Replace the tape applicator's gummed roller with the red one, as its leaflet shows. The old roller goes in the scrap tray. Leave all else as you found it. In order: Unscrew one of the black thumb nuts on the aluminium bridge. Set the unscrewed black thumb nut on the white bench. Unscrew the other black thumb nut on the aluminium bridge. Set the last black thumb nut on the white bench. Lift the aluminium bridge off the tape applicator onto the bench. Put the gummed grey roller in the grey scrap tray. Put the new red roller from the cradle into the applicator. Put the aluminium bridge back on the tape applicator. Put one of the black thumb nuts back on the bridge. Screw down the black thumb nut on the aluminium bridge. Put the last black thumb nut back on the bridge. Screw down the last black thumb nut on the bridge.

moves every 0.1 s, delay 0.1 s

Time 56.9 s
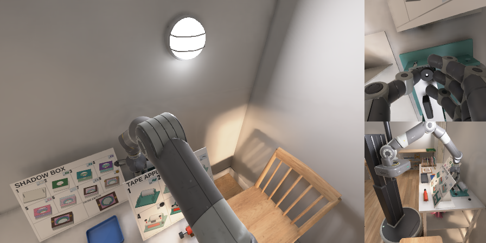C539 R444709389500600499458501591019t500481675i530512676m500523678r470512675e489576329

R499500501500445501500
R498500501500446500500
R498500501500445500500
R498500500499445501500
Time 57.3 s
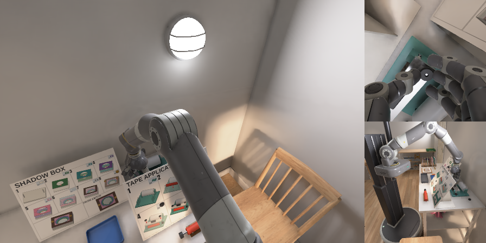C539 R444709389500600500408501538019t500480675i530512676m500523678r470512675e494576333

R498500500499446501500
R498500499500447500500
R497500499500447500500
R498500499499447500500
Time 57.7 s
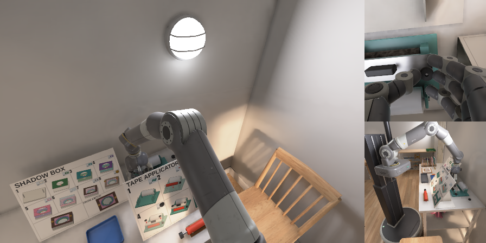C539 R444709390501600500410500457019t500480675i530512676m500523678r470512675e500578337

R498500498499448501500
R498500498500448501500m500488496
R498500498500448500500
R499500498499462500500e509507507
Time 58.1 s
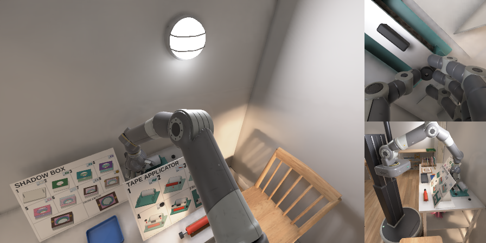C540 R443709390500600500469500405019t500481675i530512676m500523678r470512675e505580340

R499500498499483500500
hold
hold
Rt500510497m500488497
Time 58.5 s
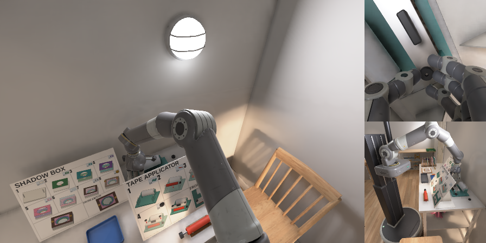C539 R443709390501600500494500400019t500481675i530512676m500523678r470512675e508582342

R500499498t500505499m500494499
R500498497500505500500t500499500m500501500
R500498498500523500500t500498500i500502500m500502500r500502500e489492492
R500497498500543500500t500498499i500503500m500503499r500503500
R500497499500552500500t500497499i500505500m500504499r500505500
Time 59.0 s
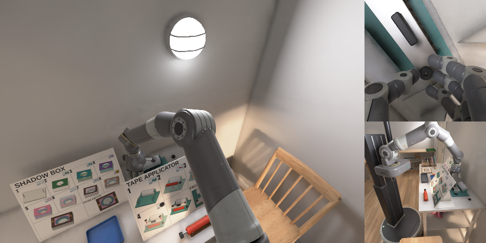C540 R443708390500600500470500404023t500478675i530513676m500524679r470513675e504579339

R501499500500553500500t500495500i500509501m500504500r500509501
R502500500499552499500t500494500i500510502m500501500r500510502
R501499499499552499500t500496501i500508502r500508502
R500499499500553500500i500506502r500506502
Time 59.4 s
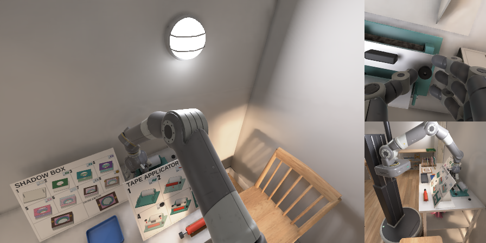C539 R443708389500600499415500447030t500474675i530520676m500528678r470520676e500578337

R500500499501554500500t500499501i500503501r500503501
R500500499500554500500
R500500500500555499500i500501500r500501500
R500500500500555499500
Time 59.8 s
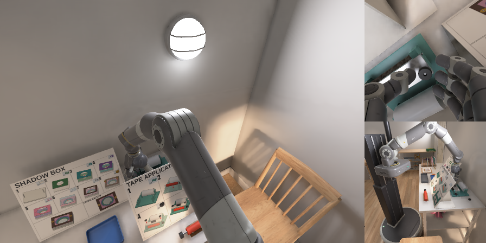C539 R443707389500600499404500527032t500472676i530526678m500527678r470526678e495576333

R500499499500554500500
R500499500500555500500
R500500500500556500500
R500500500500557499500
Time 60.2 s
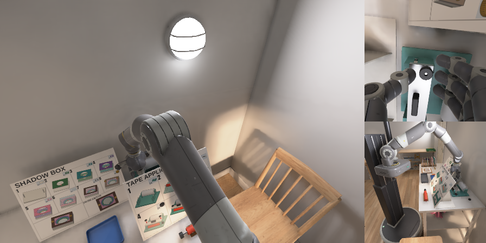C539 R443707389499600499468501595032t500472676i530526678m500527678r470526678e486575327

R500500500500557499500
R499500500501557500500
R500500500501558500500
R500500500500557499500e479506483
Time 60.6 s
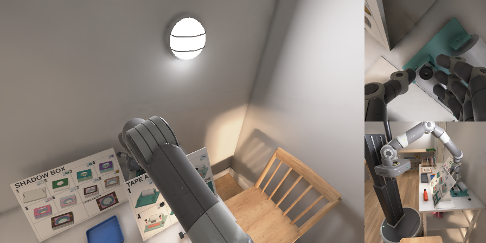C539 R443707389499600500553501585032t500472676i530526678m500527678r470526678e479576321

R500501500500557499500
R499502500500557499500
R500502501501557500500
R501503501501557500500
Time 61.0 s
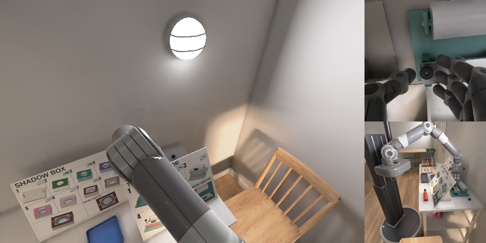C539 R443708389500600499597500523032t500472676i530526678m500527678r470526678e472579316

R501502500500558499500
R500502500500552499500
R500501500500530500500
R500501500500509500500
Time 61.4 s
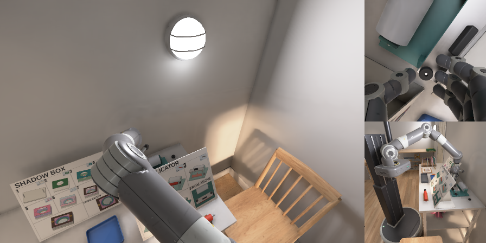C539 R443709389500600500581500441032t500472676i530526678m500527678r470526678e464584310

R501500500
hold
Rt500506500i500495500m500495500r500495500
Rm500490500
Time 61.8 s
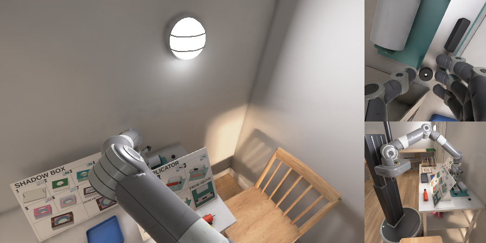C539 R443709389500600500576500435032t500472676i530526678m500527678r470526678e464585310

Ri500495500m500495500r500495500
Rt500506500i500495500m500499500r500495500
Rt500501500i500495500r500495500
Rt500502499i500500499m500497499r500500499
